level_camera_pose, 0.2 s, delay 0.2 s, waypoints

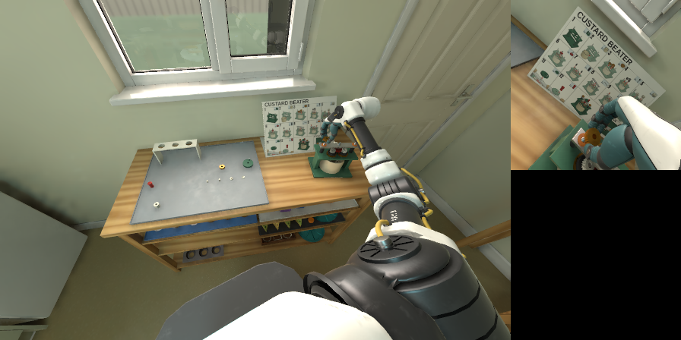R 328 488 634, 1 100 0, -25 1 97, 23, tips 15 27 124, 24 64 125, 6 65 126, -10 43 56, -22 42 51. Base. Head -25 48. Camera 1542, 0 74 67, 100 0 0
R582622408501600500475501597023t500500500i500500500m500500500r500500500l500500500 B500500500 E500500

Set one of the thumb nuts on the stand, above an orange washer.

R581625409501600500475501597008t500509498i499496499m500495498r501499500
